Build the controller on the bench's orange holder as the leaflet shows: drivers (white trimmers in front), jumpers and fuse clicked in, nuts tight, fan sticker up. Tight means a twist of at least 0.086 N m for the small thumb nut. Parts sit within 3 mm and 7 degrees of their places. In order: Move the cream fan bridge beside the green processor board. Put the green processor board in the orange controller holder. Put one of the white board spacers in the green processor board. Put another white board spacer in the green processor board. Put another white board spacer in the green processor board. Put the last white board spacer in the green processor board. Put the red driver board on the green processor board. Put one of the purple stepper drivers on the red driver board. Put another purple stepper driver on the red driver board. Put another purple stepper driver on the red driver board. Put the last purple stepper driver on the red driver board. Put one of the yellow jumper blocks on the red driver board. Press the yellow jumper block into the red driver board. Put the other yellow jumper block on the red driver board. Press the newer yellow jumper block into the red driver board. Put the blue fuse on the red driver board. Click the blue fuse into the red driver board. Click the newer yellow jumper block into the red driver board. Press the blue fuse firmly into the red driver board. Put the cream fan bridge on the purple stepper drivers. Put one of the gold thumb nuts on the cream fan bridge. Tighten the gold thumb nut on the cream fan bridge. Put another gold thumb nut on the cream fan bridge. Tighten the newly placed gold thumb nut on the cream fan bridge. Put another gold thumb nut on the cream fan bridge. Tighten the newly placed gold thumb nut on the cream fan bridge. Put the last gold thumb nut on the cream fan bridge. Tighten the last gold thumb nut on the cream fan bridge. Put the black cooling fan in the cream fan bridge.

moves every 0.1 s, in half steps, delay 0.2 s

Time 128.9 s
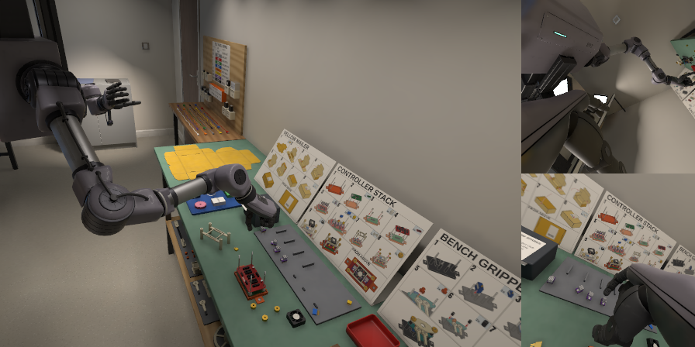C526 R513648452498600505598501520032t515514624i523579625m505544574r489540566l473538559e424599390 L380579559598482503504539592096t515512623i526395624m505394625r484394622l460398603e251601571

B562535477
B561534478
R500500498 B562534478
B558532479
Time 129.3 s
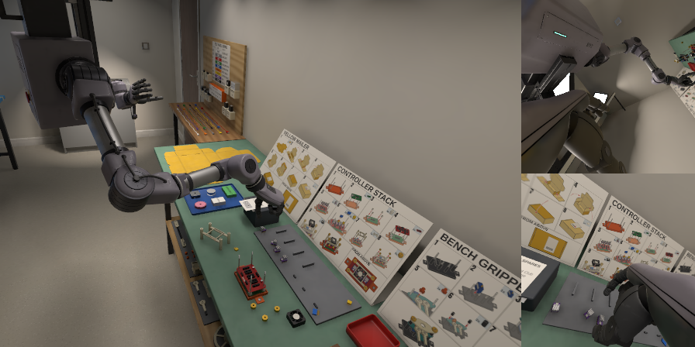C526 R520648469498600505599501514032t515514624i523579625m505544574r489540566l473538559e428599413 L395579585598482496511539591096t515512623i526395624m505394625r484394622l460398603e268601605

B556531479
B551529481
B549528483
B544525485
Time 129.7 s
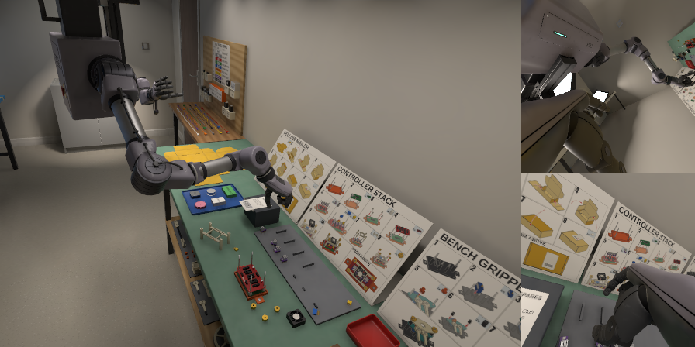C526 R529648485499600505600501507032t515514624i523579625m505544574r489540566l473538559e433599435 L411579608598482490516539591096t515512623i526395624m505394625r484394622l460398603e286601637

B537521487
B531517488
B524514491
B517510494
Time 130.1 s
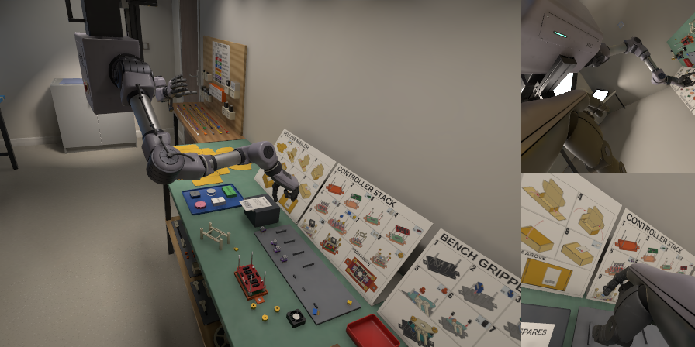C526 R536648496499600505600501503032t515514624i523579625m505544574r489540566l473538559e438599452 L423579624597482486521539590096t515512623i526395624m505394625r484394622l460398603e300601660

B510506496
B504502497
B504501493
B510502482
